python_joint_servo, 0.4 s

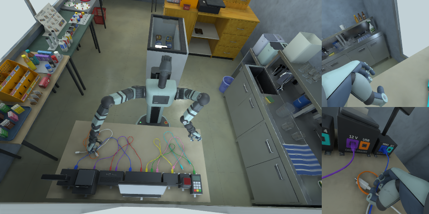R joints 125 41 -23 83 -10 0 17, 511 -554 23, 19 29 -94, 60 -79 -12, 2, tips 15 29 89, 16 50 90, 5 36 61, -8 34 55. L joints 140 15 24 129 66 6 98, 457 313 133, 42 0 -91, 0 -100 0, 22, tips 14 -16 90, 14 -63 91, 6 -36 62, -8 -34 56. Torso joints 689. Base. Camera 897 -157 1336, -55 12 -83, 4 99 12
right.servo_j([2.190, 0.709, -0.402, 1.442, -0.173, -0.006, 0.301])
right.gripper.move(0.002)
right.move_thumb(0.015, 0.029, 0.089)
right.move_index(0.016, 0.050, 0.090)
right.move_middle(0.005, 0.036, 0.061)
right.move_ring(-0.008, 0.034, 0.055)
left.servo_j([2.443, 0.270, 0.427, 2.245, 1.155, 0.112, 1.709])
left.gripper.move(0.022)
left.move_thumb(0.014, -0.016, 0.090)
left.move_index(0.014, -0.063, 0.091)
left.move_middle(0.006, -0.036, 0.062)
left.move_ring(-0.008, -0.034, 0.056)
torso.move(0.689)
base.move(0.000, 0.000, 0.000)

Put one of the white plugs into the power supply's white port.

right.servo_j([2.135, 0.710, -0.367, 1.412, -0.167, -0.005, 0.316])
right.gripper.move(0.006)
right.move_thumb(0.015, 0.026, 0.090)
right.move_index(0.014, 0.052, 0.092)
right.move_middle(0.005, 0.036, 0.063)
left.move_index(0.014, -0.064, 0.091)
